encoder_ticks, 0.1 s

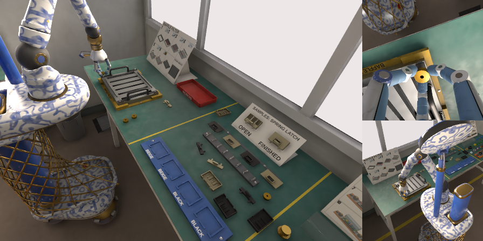R joints -29 29 11 126 -13 26 8, 347 233 57, 1 1 -100, 73 68 1, 20, tips 0 -19 146, 16 9 146, -16 9 146. Torso joints 592. Base. Camera 148 -963 677, 42 63 -66, 85 -52 6
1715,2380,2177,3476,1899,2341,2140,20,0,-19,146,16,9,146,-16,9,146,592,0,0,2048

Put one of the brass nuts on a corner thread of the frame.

1713,2383,2175,3477,1898,2336,2142,5,0,-6,141,2,0,138,-1,-1,138,592,0,0,2048
